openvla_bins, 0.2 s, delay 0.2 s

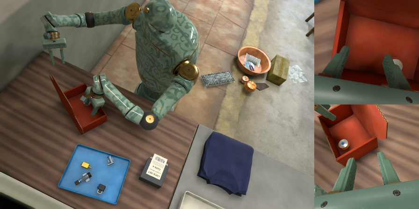R -530 -228 1203, 9 96 26, -95 16 -27, 39. L -359 20 1200, -45 60 66, -56 -77 31, 62. Base. Camera 1226, 18 -47 -86

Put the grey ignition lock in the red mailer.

128 128 128 128 128 128 91 136 161 111 122 120 132 143 128 128 128
